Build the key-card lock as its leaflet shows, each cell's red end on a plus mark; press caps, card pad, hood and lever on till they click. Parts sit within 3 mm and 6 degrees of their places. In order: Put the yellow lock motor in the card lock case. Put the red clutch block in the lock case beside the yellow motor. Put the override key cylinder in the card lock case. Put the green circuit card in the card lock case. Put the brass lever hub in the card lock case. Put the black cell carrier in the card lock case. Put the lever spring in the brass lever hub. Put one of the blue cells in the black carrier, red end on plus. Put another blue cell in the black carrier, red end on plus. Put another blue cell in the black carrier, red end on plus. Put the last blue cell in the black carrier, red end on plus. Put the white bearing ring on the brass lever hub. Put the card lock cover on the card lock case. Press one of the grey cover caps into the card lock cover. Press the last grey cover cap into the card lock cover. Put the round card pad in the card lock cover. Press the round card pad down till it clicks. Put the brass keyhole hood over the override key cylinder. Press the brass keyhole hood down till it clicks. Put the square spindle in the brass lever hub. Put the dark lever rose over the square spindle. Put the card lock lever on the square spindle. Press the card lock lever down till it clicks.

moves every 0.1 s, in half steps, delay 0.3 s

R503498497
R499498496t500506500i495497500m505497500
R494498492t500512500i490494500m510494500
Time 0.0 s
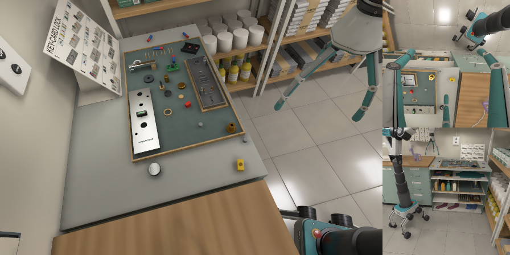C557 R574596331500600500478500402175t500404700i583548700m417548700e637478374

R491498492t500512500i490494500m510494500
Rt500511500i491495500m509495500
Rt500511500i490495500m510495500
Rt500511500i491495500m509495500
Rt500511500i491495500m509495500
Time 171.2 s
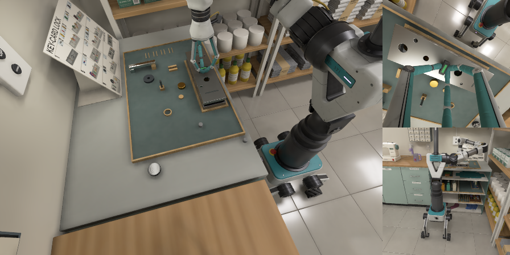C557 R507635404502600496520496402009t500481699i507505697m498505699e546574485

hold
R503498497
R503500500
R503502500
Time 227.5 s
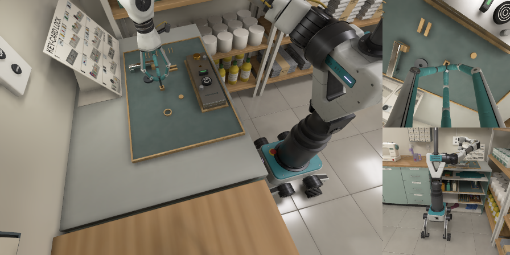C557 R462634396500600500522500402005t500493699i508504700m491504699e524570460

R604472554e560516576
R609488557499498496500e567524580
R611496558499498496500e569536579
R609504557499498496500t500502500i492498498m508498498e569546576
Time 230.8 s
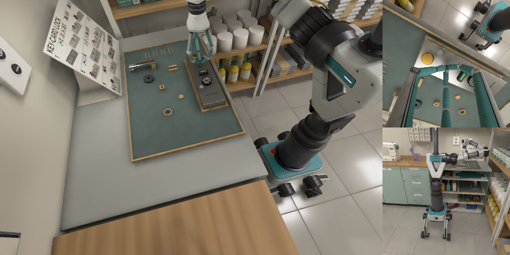C557 R503636419501600498521498402007t500492700i510505700m490505700e551584491

hold
hold
hold
hold
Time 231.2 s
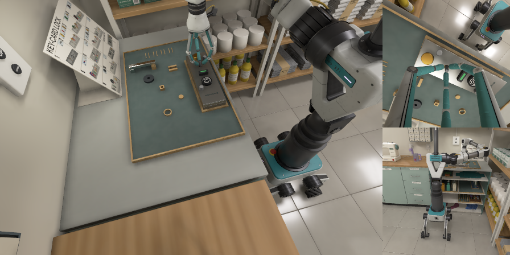C557 R503636419501600498521498402016t500487700i512507700m487507700e551584491

R501480499t500495500i504503499m496502499
R496464499500498500500t500490500i509505499m491505499
R472454495500490500500t500485500i513508500m487507500
R441458489501482501500t500485500i513508500m487508500
R408468485501474501500e454460458
R390478484501470501500
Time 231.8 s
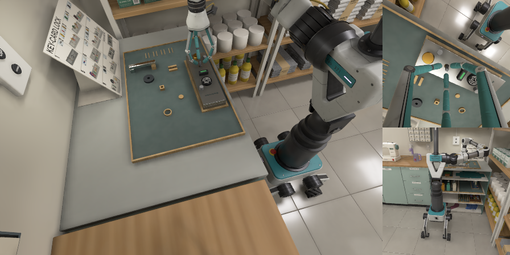C557 R503634419501600498521498402030t500478700i518511699m482510699e551583491

R381488484500466503500
R377494483500466503500
R377500483501464504500
R377506480501464504500
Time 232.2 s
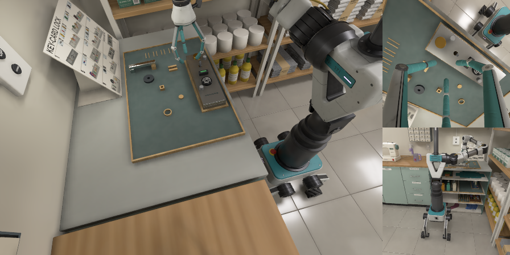C557 R489628417502600499535498406060t500464700i531518699m469518699e543576484

R381518481501466504500e440490427
R390534484501468504500
R408554488501474504500
R429570489500480503500
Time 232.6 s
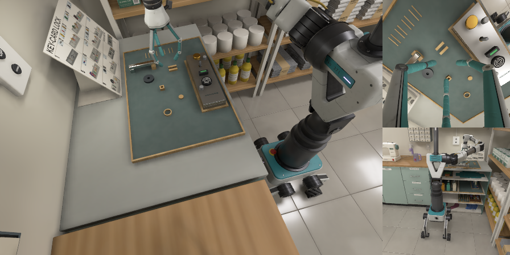C557 R466628415502600499555499416060t500463700i531518699m469518699e532572472

R456570493500488503500
R479558496
R496532499500498503500
R501512499
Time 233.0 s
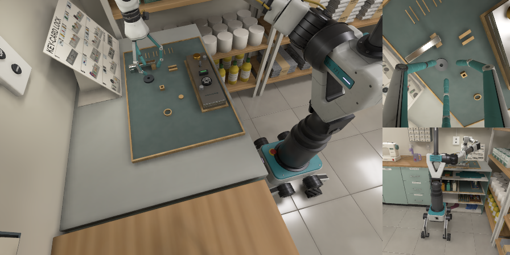C557 R448636412502600500568499427060t500463700i531518699m469518699e522574460

hold
hold
hold
R504508499
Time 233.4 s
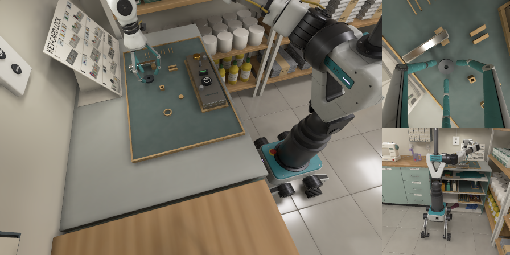C557 R445644412501600500570500429060t500463700i531518699m469518699e521577459

R504516499
R504522499
R501518499
hold
hold
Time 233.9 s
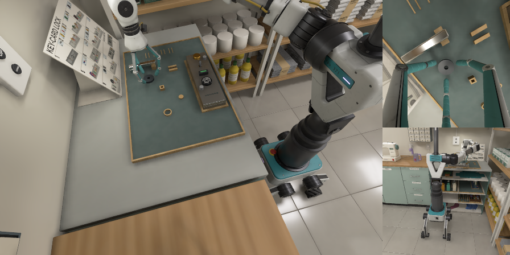C557 R445646412500600500570500429060t500463700i531518699m469518699e521578460

R504498499
Rt500505500i496497500m504497500
hold
Rt500505500i496497500m504498500
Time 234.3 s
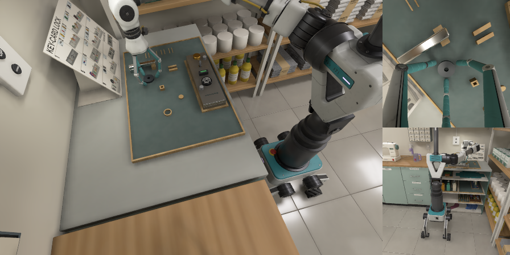C557 R445649412500600500570500429060t500463700i531518699m469518699e520579460

Rt500505500i496498500m504498500
Rt500505500i496498500m504498500
Rt500506500i496498500m504498500
Rt500501500i499500500m501500500
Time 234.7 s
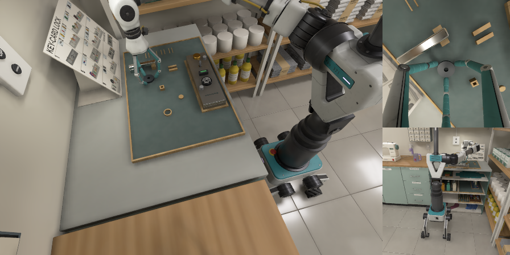C557 R445649412500600500570500429050t500469700i527515699m472516699e521579460

Rt500505498i494497498m506496498
Rt500509498i489493497m512493497
Rt500509498
R501492499t500508498
R501486499m510494497
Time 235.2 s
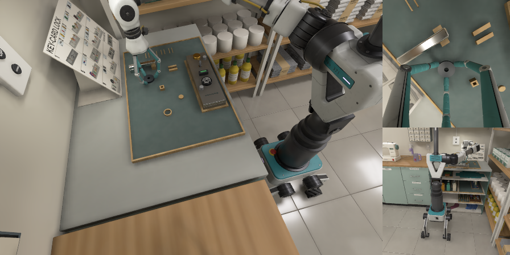C557 R445649412500600500570500429045t500472700i525515699m474515700e521579460

R501476499m511494497
R504468499
R504468499
hold
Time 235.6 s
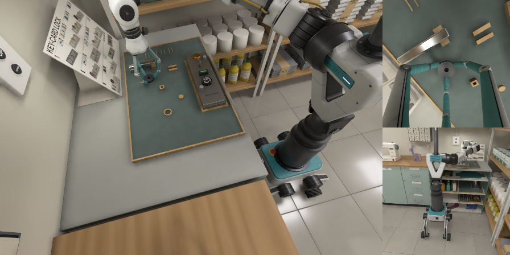C557 R445648412501600500570500429044t500473699i524514699m475515699e520579460

hold
hold
R504480499
R508460500
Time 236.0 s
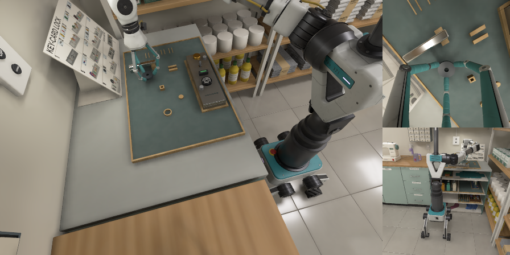C557 R445644412500600500570500429043t500473699i524514699m475515699e521577459

R524436501
R544424504
R571428508e536476538
R591438511e543484551
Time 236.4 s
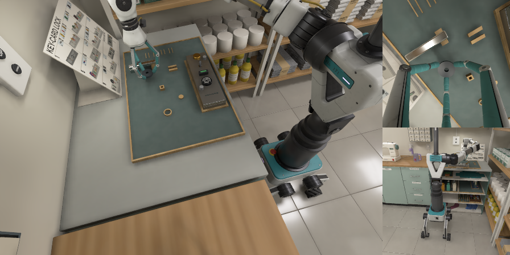C557 R446640412500600500570500429043t500473699i524514699m475515699e521576459

R606458512e551494562
R615474512e554506565
R619488513
R622494513i489495497m510493497
